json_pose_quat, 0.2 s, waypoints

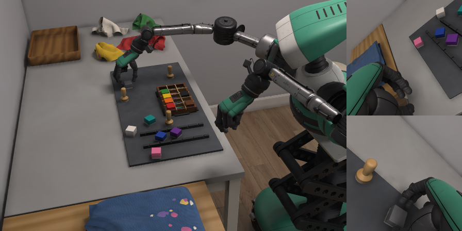R 718 -481 846, 1 0 -100, 100 9 1, 40, tips 15 19 125, 24 75 126, 6 75 126, -10 40 66, -21 39 59. L 463 94 942, -2 0 -100, -100 0 2, 15, tips 15 -32 125, 24 -62 126, 6 -62 125, -10 -40 66, -21 -39 59. Base. Camera 860 1093 1721, -17 -81 -56, -97 24 -4
{"right": {"position": [0.718, -0.481, 0.846], "rotation": [0.004, 0.673, 0.740, 0.002], "gripper": 0.040, "thumb": [0.015, 0.019, 0.125], "index": [0.024, 0.075, 0.126], "middle": [0.006, 0.075, 0.126], "ring": [-0.010, 0.040, 0.066], "little": [-0.021, 0.039, 0.059]}, "left": {"position": [0.463, 0.094, 0.942], "rotation": [0.006, 0.705, -0.709, -0.007], "gripper": 0.015, "thumb": [0.015, -0.032, 0.125], "index": [0.024, -0.062, 0.126], "middle": [0.006, -0.062, 0.125], "ring": [-0.010, -0.040, 0.066], "little": [-0.021, -0.039, 0.059]}, "base": [0.000, 0.000, 0.000]}

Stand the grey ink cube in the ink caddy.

{"right": {"position": [0.718, -0.481, 0.840], "rotation": [0.005, 0.670, 0.742, 0.002], "gripper": 0.029, "thumb": [0.015, 0.025, 0.125], "index": [0.024, 0.070, 0.126], "middle": [0.006, 0.070, 0.126], "ring": [-0.010, 0.040, 0.065]}, "left": {"rotation": [-0.001, 0.705, -0.709, -0.004], "gripper": 0.016, "thumb": [0.015, -0.032, 0.124], "ring": [-0.010, -0.040, 0.065]}}
